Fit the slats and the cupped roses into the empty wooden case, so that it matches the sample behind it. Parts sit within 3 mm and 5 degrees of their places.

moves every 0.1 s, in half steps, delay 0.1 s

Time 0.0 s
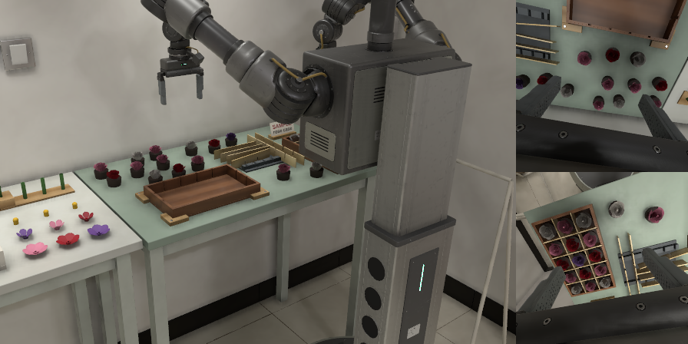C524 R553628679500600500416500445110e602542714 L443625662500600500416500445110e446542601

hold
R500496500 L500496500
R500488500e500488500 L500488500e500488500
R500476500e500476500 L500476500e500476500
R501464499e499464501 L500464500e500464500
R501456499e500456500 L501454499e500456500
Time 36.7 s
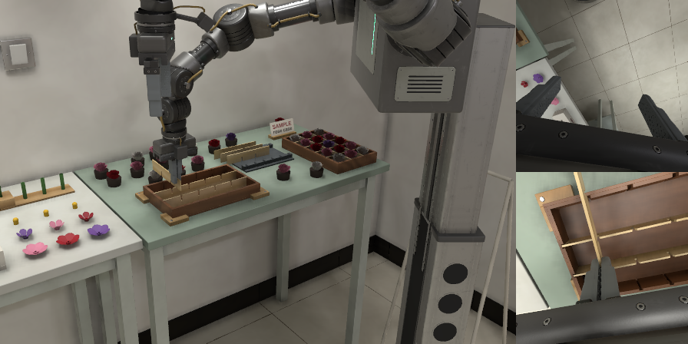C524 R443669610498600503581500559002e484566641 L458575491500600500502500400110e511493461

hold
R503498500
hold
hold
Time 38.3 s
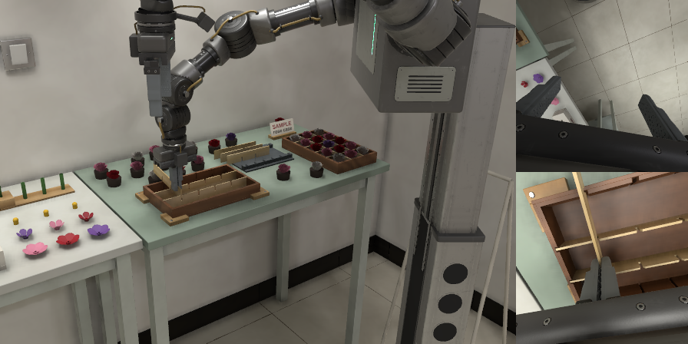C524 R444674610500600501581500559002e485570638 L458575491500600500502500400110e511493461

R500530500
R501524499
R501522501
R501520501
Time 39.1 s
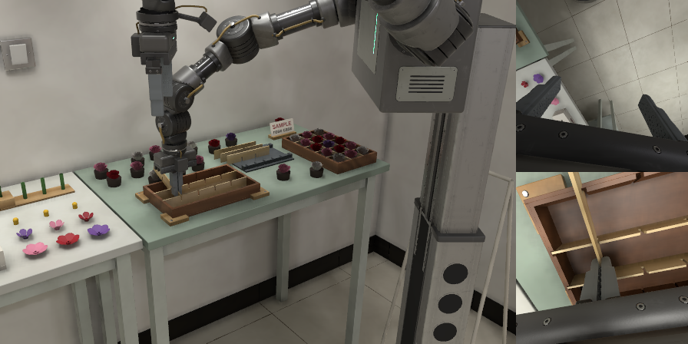C524 R444678610499600501581500559002e486573636 L458575491500600500502500400110e511493461

R500464503e490464521
R499448501
R501446499
R503454500
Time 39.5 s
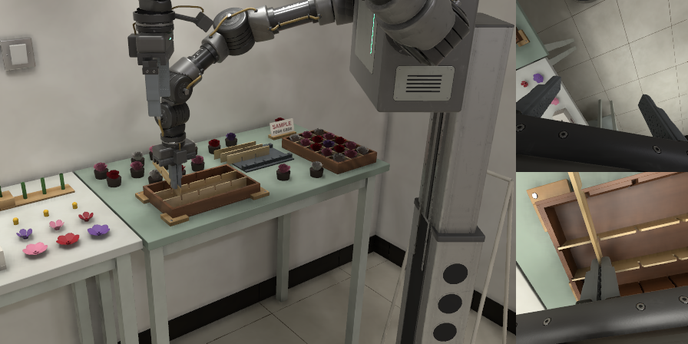C524 R443671610500600500581500559002e485568639 L457575491500600500502500400110e511493461

R501472501
R499488501
hold
R500500500
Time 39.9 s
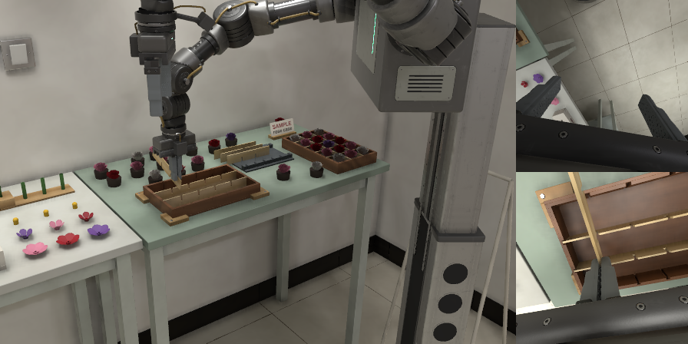C524 R444666610500600500581500559002e484564642 L458575491500600500502500400110e511493461

hold
hold
hold
hold
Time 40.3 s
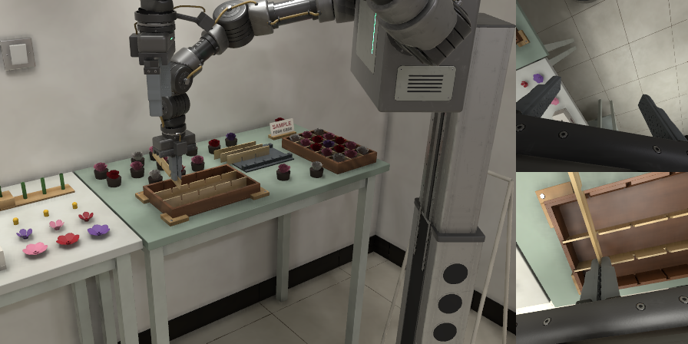C524 R444666610500600500581500559002e484563642 L458575491500600500502500400110e511493461

R500500500
hold
hold
hold
R501504499490500493500
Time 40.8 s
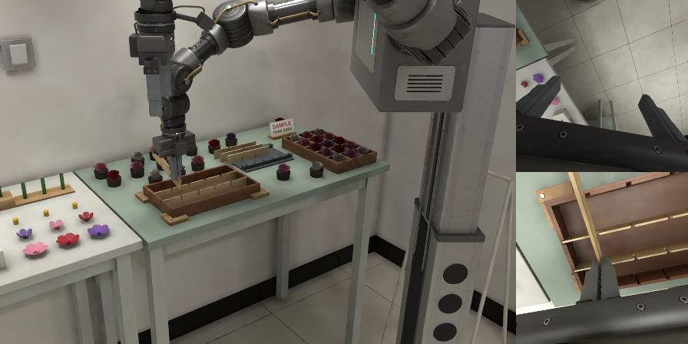C524 R444666610500600500581500559002e484563642 L458575491500600500502500400110e511493461

R501510499480500486500
R500512500476500482500
R500512500477500483500
R500516500
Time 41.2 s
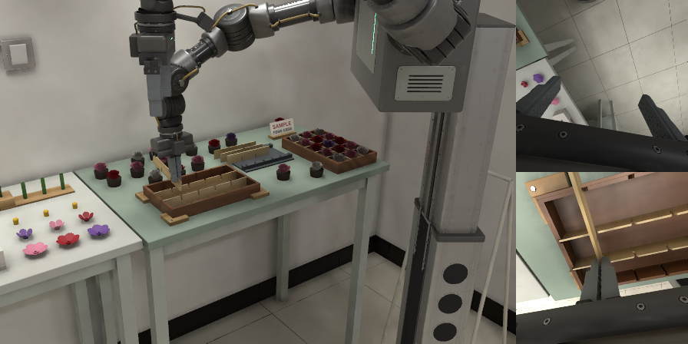C524 R444668609509599488581500559002e485566642 L458575491500600500502500400110e511493461

R501522499494500497500
R503518494
R503508494499500499500
R503504497497500497500
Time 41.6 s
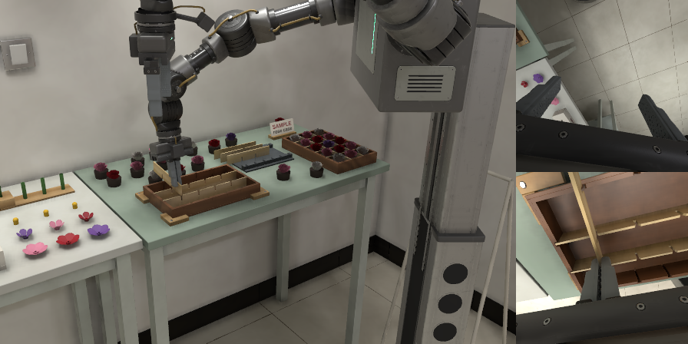C524 R444671609512598484581500559002e486570640 L458575491500600500502500400110e511493461

R500504500496500496500
R501506501494500497500
R499508501496502499500
R500512503497500497500
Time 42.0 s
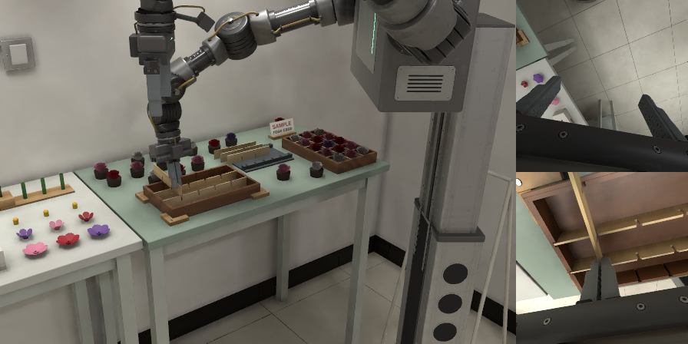C524 R444672609513597481581500559002e486571639 L458575491500600500502500400110e511493461

R500518503
R499526501499500499500
R499532501
R501532501
